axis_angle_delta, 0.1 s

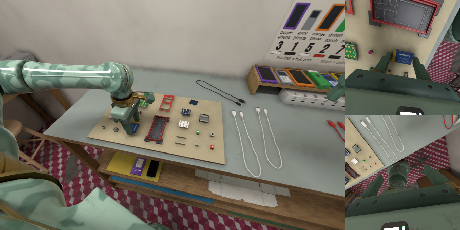R 471 -190 297, 0 0 -100, 0 -100 0, 110. L 385 328 35, 0 0 -100, -96 -27 0, 60. Base. Head 28 47. Camera 172 38 439, 60 32 -73, 47 -88 0

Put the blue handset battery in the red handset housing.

right position: 0.0 0.0 0.0
left position: 0.0 0.1 -0.3
base: 0.0 0.0 0.0
head: -0.1 0.0
